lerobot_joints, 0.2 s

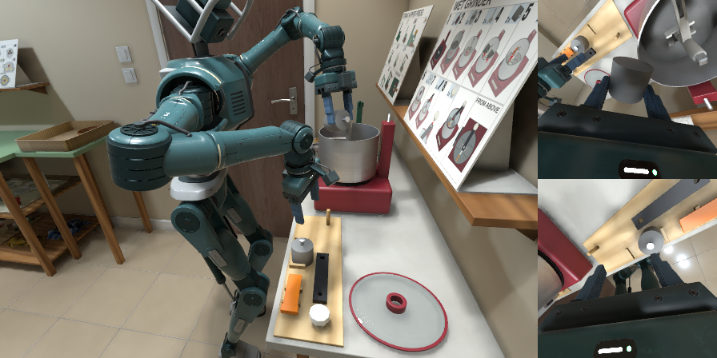R joints 86 89 -97 133 -94 68 -107, 325 -301 156, 12 21 -97, -48 -85 -24, 77. L joints 124 3 -108 88 -59 62 23, 426 -111 329, 13 -26 -96, 81 58 -4, 57. Torso joints 434. Base. Camera 306 -905 551, -11 88 -45, 99 8 -7
{"right_j1.pos": 85.6, "right_j2.pos": 88.8, "right_j3.pos": -97.1, "right_j4.pos": 133.0, "right_j5.pos": -94.2, "right_j6.pos": 68.4, "right_j7.pos": -106.7, "right_grip.pos": 70, "left_j1.pos": 124.3, "left_j2.pos": 2.9, "left_j3.pos": -107.9, "left_j4.pos": 88.0, "left_j5.pos": -58.6, "left_j6.pos": 61.6, "left_j7.pos": 23.1, "left_grip.pos": 52, "t1.pos": 434.2, "forward.pos": 0.0, "left.pos": 0.0, "turn_left.pos": 0.0}

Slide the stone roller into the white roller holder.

{"right_j1.pos": 85.9, "right_j2.pos": 84.1, "right_j3.pos": -104.6, "right_j4.pos": 130.6, "right_j5.pos": -102.1, "right_j6.pos": 73.1, "right_j7.pos": -102.7, "right_grip.pos": 70, "left_j1.pos": 127.5, "left_j2.pos": -0.3, "left_j3.pos": -111.1, "left_j4.pos": 87.1, "left_j5.pos": -59.6, "left_j6.pos": 64.4, "left_j7.pos": 46.3, "left_grip.pos": 43, "t1.pos": 437.1, "forward.pos": -0.1, "left.pos": -0.2, "turn_left.pos": 0.0}
